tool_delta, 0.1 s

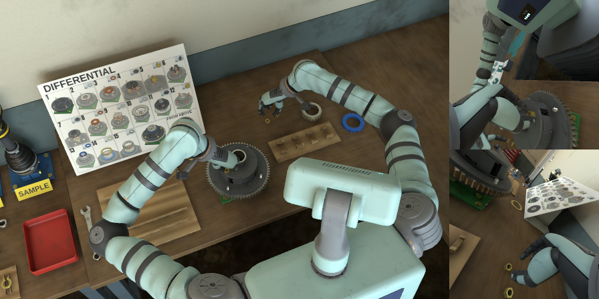R 127 1135 830, 0 100 0, -100 0 4, 14, tips 12 21 104, 13 57 106, 5 37 62. L -8 1023 565, 2 98 21, -99 0 11, 2, tips 13 -29 104, 13 -50 106, 5 -37 53. Base. Camera 1180, -1 85 52, 100 1 0

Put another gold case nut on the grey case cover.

R500500500500500500501t500500501i500501500m500500500 L526494523503501514498t501492497i501509497m500500500 B500500500
